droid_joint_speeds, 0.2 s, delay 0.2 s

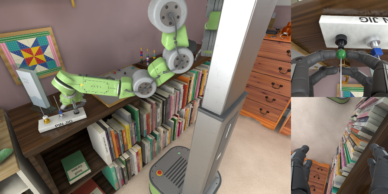R joints 62 -29 79 61 124 143 37, 252 -524 86, 0 -1 -100, 91 41 0, 126, tips 18 -74 147, 18 74 147, -18 74 147, -18 -74 147. L joints 54 -18 60 62 69 -109 -120, 452 476 66, 58 -16 -80, 26 97 -1, 15, tips 18 18 131, 18 -13 131, -18 -10 129, -18 8 128. Torso joints 777. Base. Camera -303 664 549, 61 -57 -55, -69 -72 -3

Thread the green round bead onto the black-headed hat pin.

[0.00, -0.01, 0.00, 0.00, 0.00, 0.00, 0.00, 0.00, 0.000, 0.000, 0.000, 0.000, 0.000, 0.000, 0.000, 0.000, 0.000, 0.000, 0.000, 0.000, 0.00, 0.00, 0.00, 0.00, 0.00, 0.00, 0.00, 0.85, 0.000, 0.005, 0.000, 0.000, -0.010, 0.003, 0.000, -0.013, 0.001, 0.000, 0.010, 0.000, 0.000, 0.000, 0.000, 0.00]
